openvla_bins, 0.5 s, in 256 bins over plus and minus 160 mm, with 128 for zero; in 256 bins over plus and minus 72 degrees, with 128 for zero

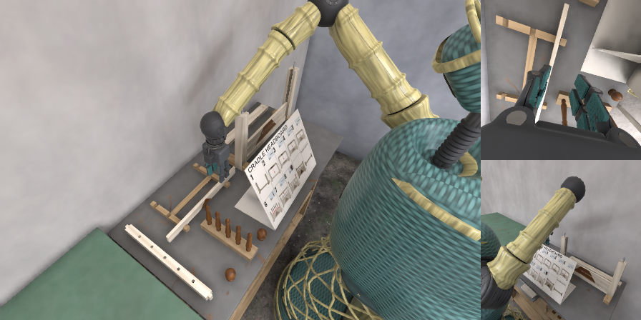R -85 47 968, -1 67 74, 82 43 -37, 46. Base. Camera 919, 2 -68 -74

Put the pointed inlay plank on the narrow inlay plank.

86 170 140 128 128 128 104 128 128 128
